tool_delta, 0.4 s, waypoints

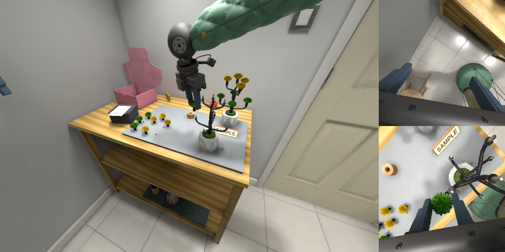R 20 216 460, 18 98 12, 57 0 -82, 37. L -621 137 383, 0 100 0, 100 0 -1, 110. Base. Head 1 35. Camera 421, 0 57 82, 100 0 0

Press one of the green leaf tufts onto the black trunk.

R500504504501501500483 L500499500500500500500 B500500500
